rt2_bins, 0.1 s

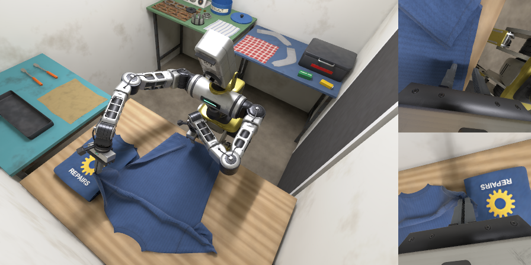R 673 -216 971, 47 -4 -88, -1 -100 4, 4. L 200 -16 834, -12 0 -99, -99 -8 12, 37. Base. Camera 819 322 1841, -53 -27 -80, -55 83 8

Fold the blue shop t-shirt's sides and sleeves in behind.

0 128 128 128 128 128 128 246 127 127 124 128 124 130 177 128 128 128
